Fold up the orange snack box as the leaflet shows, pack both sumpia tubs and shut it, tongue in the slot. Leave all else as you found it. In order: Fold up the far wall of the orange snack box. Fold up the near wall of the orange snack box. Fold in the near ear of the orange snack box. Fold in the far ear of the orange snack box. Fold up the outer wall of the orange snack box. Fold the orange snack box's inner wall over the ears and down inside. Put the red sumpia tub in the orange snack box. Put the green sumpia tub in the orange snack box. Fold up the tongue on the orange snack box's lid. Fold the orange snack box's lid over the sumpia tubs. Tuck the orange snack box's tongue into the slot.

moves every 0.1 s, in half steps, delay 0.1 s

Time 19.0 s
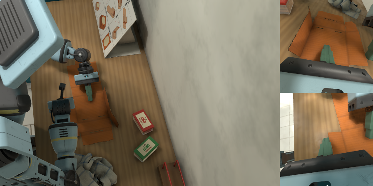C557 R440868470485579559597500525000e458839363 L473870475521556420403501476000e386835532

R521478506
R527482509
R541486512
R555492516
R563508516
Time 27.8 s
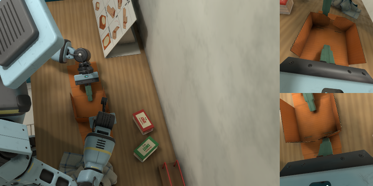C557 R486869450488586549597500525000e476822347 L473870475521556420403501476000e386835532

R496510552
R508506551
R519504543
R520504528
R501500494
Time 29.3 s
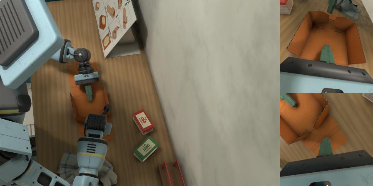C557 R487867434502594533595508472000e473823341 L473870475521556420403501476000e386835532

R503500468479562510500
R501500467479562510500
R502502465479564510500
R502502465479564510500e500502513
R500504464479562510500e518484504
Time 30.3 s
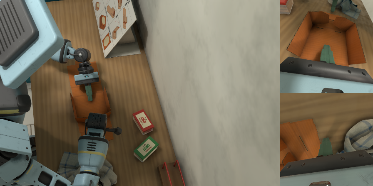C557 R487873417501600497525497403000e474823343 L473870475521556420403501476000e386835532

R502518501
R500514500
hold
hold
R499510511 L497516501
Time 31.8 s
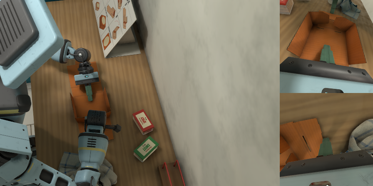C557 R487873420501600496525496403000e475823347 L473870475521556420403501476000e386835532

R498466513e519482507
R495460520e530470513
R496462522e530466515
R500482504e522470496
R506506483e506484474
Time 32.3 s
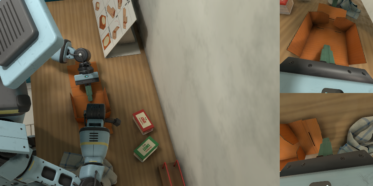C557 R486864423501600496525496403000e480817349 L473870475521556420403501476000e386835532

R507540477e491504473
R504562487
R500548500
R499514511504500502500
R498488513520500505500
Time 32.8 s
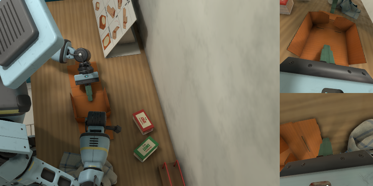C557 R487873420501600497526497403000e479818345 L473870475521556420403501476000e386835532

R498472513538500510500e479502445
R496464518551498514500e468504430
R492462525561498517500e462500423
R488458541571500520500
R484454555572500521500
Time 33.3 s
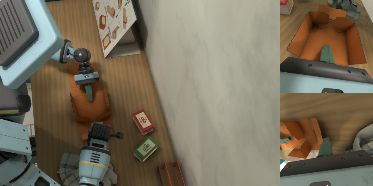C557 R486865424490592538524540411000e473818331 L473870475521556420403501476000e386835532

R484452563555500514500
R484452572532500507500
R480464580
R483482570504500502500
R498504513504500502500
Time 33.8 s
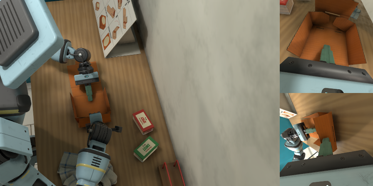C557 R480854443482572567519570431000e469822331 L473870475521556420403501476000e386835532

R515518452505500503500
R522534426507500504500
R518544437506500501500
R507548472
R500542504
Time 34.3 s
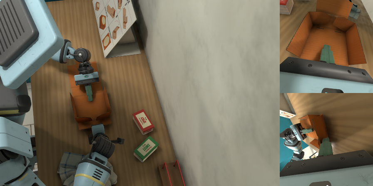C557 R484861431481568571518573434000e464821323 L473870475521556420403501476000e386835532

R498524513
R500508504
hold
hold
hold
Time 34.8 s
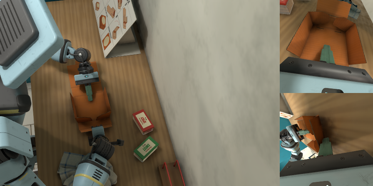C557 R483865433481568571518573434000e463823324 L473870475521556420403501476000e386835532

R496480521
R491462540496500500500
R489462553486500497500
R487474556474500494500
R486486555462500490500
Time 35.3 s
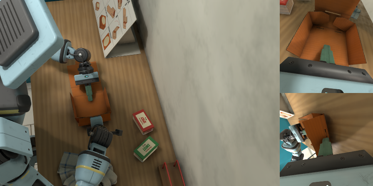C557 R481859441482574565519568429000e467824330 L473870475521556420403501476000e386835532

R488498550451500487500
R491508536443500485500
R496512521439500483500
R499512511444500483500
R501510503457500487500
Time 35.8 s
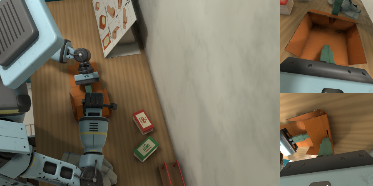C557 R478859451494597523525524406000e480820360 L473870475521556420403501476000e386835532

R508504475499500502500
R514496449538500513500
R517502439541500512500
R516512445528500507500
R513520455518500504500e477496417
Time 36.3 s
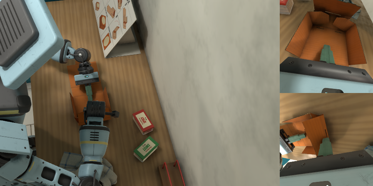C557 R481859441492594533524534409000e479820351 L473870475521556420403501476000e386835532

R512524459515500505500e478494428
R509532473
R504538491504500502500
R501524503
hold
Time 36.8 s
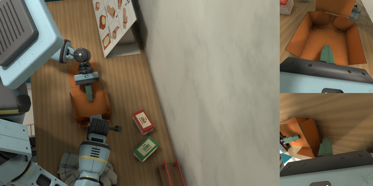C557 R483866434489591541523542412000e474820337 L473870475521556420403501476000e386835532

hold
hold
R496486516
R493472532
R492472538502500501500
R490482538508500502500
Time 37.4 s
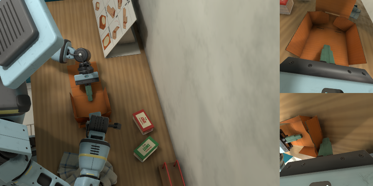C557 R482863438489591541523542412000e475821340 L473870475521556420403501476000e386835532

R490490538530500508500
R490494538547498513500
R495494529546500512500
R496494521528500507500
R497498514484500496500
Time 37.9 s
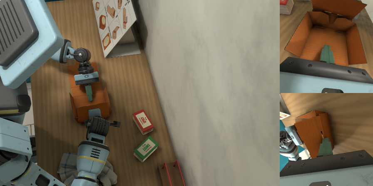C557 R479860447483575564519566428000e469825338 L473870475521556420403501476000e386835532

R497502510443500485500
R500508504426500479500
R502512501428502479500
R504510497453502487500
hold
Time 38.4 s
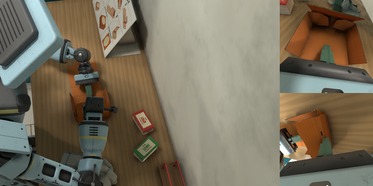C557 R479860450493596527525528407000e480820360 L473870475521556420403501476000e386835532

hold
hold
hold
R502510496496500498500 L496464500495502502500
L495410497487502500500
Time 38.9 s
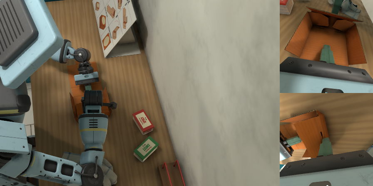C557 R479860450495598520525520405000e481819363 L473870475521556420403501476000e386835532

L504376487488502496500e506486519
L506386470e522488509
L516424432
L522472406500500500500
L516528437
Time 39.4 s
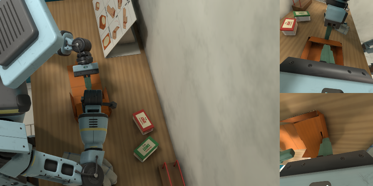C557 R479860449495598519526520405000e481819363 L474845467520550416403500477000e390832534

L506564483
L497580510
L496580513
R503508499 L496580507
R502508501 L501572498
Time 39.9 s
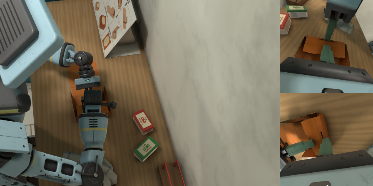C557 R479860450495598519526520405000e481819363 L476860461520550416403500477000e391837528

L502544496
R501508498 L500516500
L499504502
hold
R501508498500500500500 L501500498
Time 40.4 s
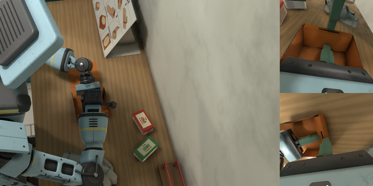C557 R479861450495598519526519405000e481819364 L476870460520550416403500477000e390838525

R502510501505500503500 L502502492
R501512503510502503500 L504504487
R502512501506502501500 L504502482
L505498480
L506498479
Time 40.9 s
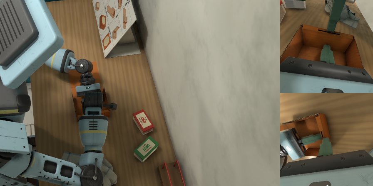C557 R479861450494597524525525406000e480820362 L476870458520550416403500477000e391839524

R501512503 L508498475
L506500474
R499512502498500499500 L505504476
R499512502488500496500
R499512502479500494500 L504506488
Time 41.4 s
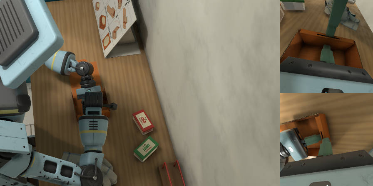C557 R479861450494597523525524406000e480820362 L477870455520550416403500477000e392839522

R499514502470500492500 L503506490
R499514502468500493500 L502506492
R499514502474502494500e509482549 L501504494
R499514502483502494500e510482530 L501504498
R500512500e508486515 L497500514
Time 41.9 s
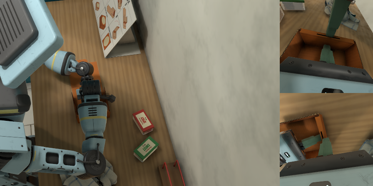C557 R479860450500600499526499403000e483815375 L477870455520550416403500477000e392840522

R500504500497500501500e510486503 L492492534
R500488500e515476501 L486478564e478486531
R500474500e521466499 L483470579
R500476500e514472498 L487478554
hold
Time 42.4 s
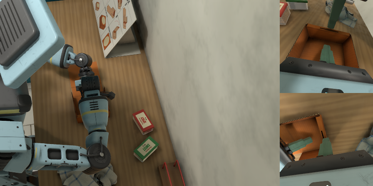C557 R479857450501600495526495404000e487809377 L474866467520550416403500477000e388837529

R501500498500500500500 L500502500
hold
hold
hold
hold
L498502499
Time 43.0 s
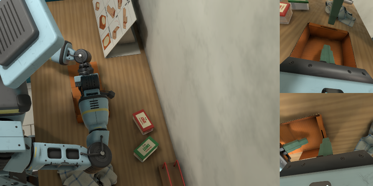C557 R479856450501600495526495404000e487807377 L474865469520550416403500477000e387836530

hold
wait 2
R506478479524490501500 L504456493510500503500
R511458461547478501500 L513414484518502504540
R511464461547462495500 L537410476521498506540
R509486473540450487500 L563432473519494507540
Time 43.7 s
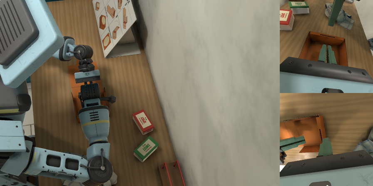C557 R480851445501599517537515408000e489807364 L476853467519558420403500477012e391833533

R508496484534444481500 L588456472515490505540
R506500487531444478500 L601480472513488504540
R504502487530444477500 L606492471512486504537
R504502484530442475500 L608496471512484504500e590478445
R503504486530442475500 L610496472512484504500e588472441
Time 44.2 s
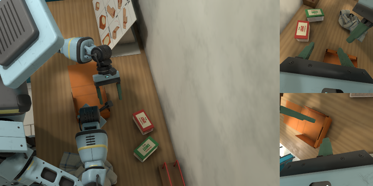C557 R482850440503588547581526447000e485806340 L501845459523569431406499467084e417827526

R502504487528444476500 L608498471512486504500e586462440
R500504487528442476500 L610500472511486501500
R500504487528442476500e488474456 L603508473510486503500
R500502487528448476500e496470467 L581528478508488502500
R500500487524452479500e496478476 L557550479506492501500
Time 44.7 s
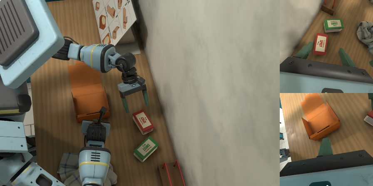C557 R482851437490573568599511503000e480801325 L530845451528576442411499455085e440816508

R498504490517464484500e496490487 L533552487504494500500
R502498496509482491500 L516522495
hold
R500500500500500500500
hold
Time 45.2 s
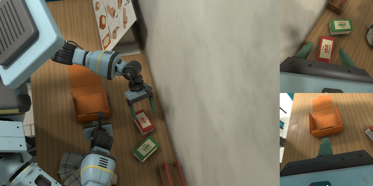C557 R483851435482567572597500524000e480798321 L536853449530578445412500452085e445812500

L498512495
L497532487500502500500
L496544485
L499540488
L503536490
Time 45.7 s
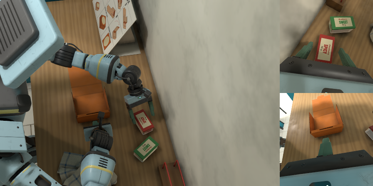C557 R483851435482567572597500524000e480798321 L536860446530578444412500453085e445813497

L504536493
L503528495500500500465
hold
hold
hold
